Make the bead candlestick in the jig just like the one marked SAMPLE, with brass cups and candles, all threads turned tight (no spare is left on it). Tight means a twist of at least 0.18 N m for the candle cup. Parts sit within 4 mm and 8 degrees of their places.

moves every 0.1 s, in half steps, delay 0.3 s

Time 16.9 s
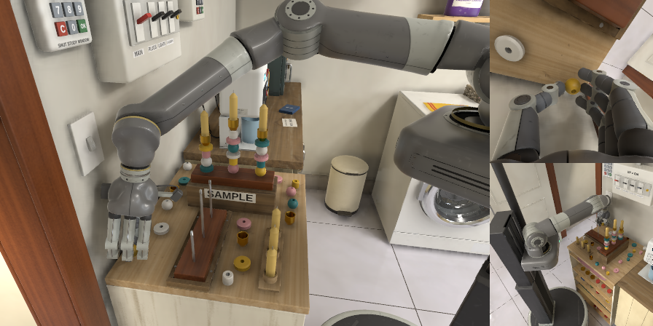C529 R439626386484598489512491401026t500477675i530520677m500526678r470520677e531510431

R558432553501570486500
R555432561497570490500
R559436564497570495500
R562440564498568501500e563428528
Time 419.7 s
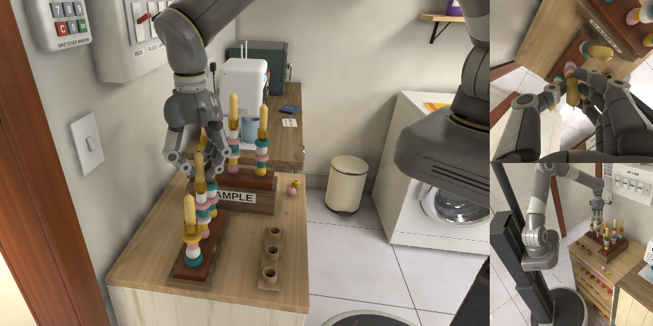C529 R476585400503600503589496545016t500481675i530512677m500520678r470512677e552465365

hold
Rt500503500m500495499
Rt500501500m500499500
Rt500498500i500502500m500502500r500502500
Rt500497499i500504500m500503499r500503500
Rt500496499i500505500m500504499r500505500
Rt500491500i500513501m500507500r500511501
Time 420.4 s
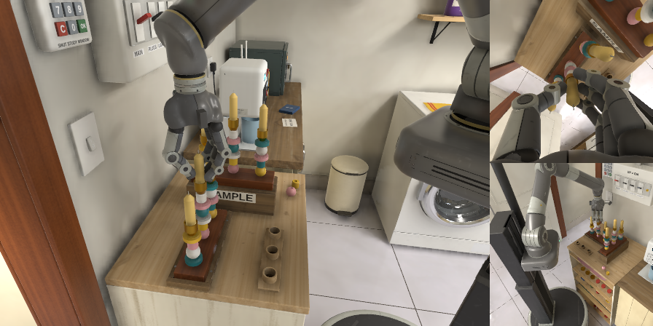C529 R476585400502600503589497545018t500480675i530511677m500522679r470513677e552465365

Rt500487501i500518501m500511500r500517501
Rm500508500r500515501
Ri500510501
hold
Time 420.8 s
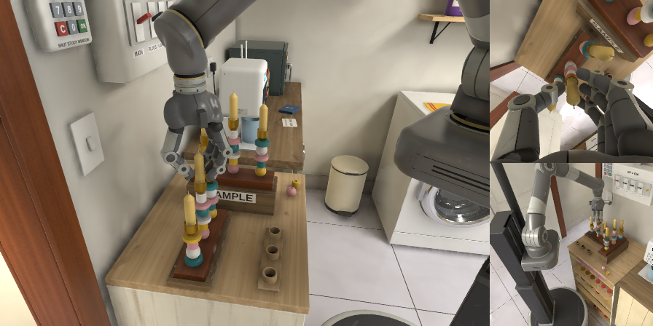C529 R476585400502600503589497545033t500473675i530523677m500528678r470523677e552465365

hold
Ri500501500r500501500
R503496501t500499500
R503490501
R503478501
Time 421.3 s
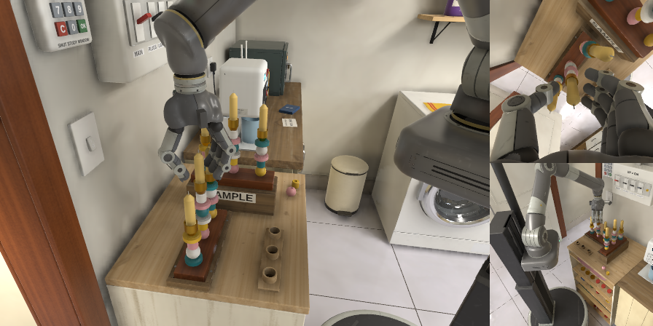C529 R476585400502600503589497545044t500466676i530532678m500533678r470532678e552465365

R501466502
R502452499500498500500
R503434496500494500500
R509426484498480501500
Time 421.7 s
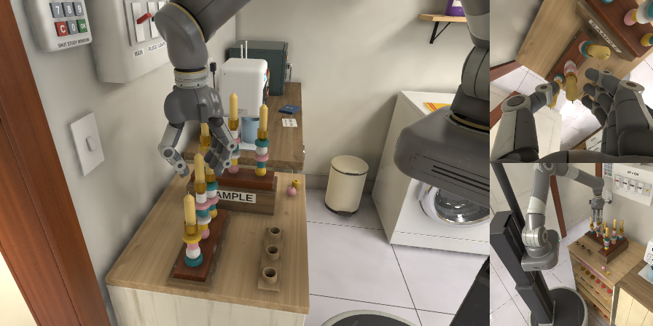C529 R477581400502600503589497545045t500465676i530533678m500533678r470533678e554463365

R518428465496456502500
R524446451496436500500
R528468442497424499500
R528486442497422499500
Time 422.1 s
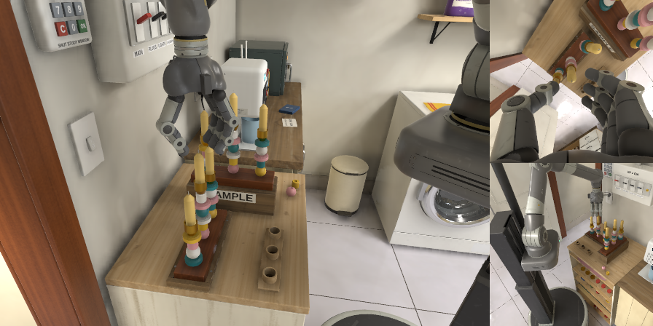C529 R479565396500600502580499560045t500465676i530533678m500533678r470533678e564454368

R527494445499424498500
R525498453499434498500
R517500464500452500500
R509502479500472500500
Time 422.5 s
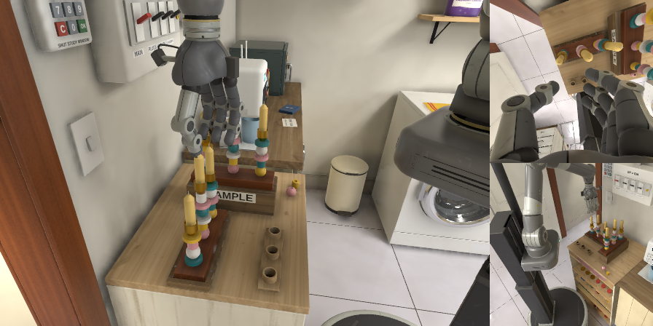C529 R485561382500600500526500597045t500465676i530533678m500533678r470533678e572447371

R506500490499486498500
hold
R500500500498500501500
hold
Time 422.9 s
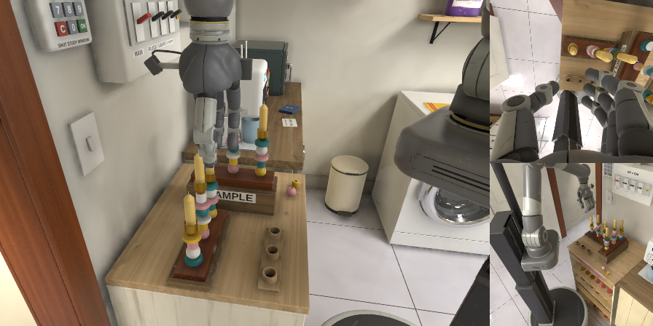C529 R487561378500600501507499600045t500465676i530533678m500533678r470533678e574445372

R502500499500500500500
hold
hold
hold
